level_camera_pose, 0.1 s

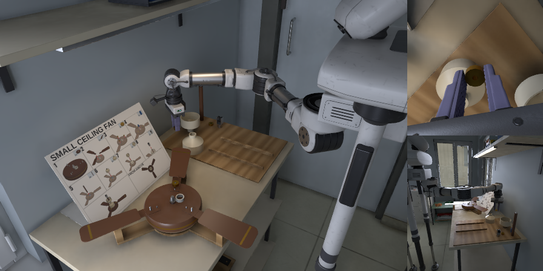R -136 702 1143, 0 100 1, -43 -1 90, 24. Base. Camera 1624, -1 55 84, 100 2 0
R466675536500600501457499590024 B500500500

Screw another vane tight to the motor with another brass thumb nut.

R471671521500600500435500576000
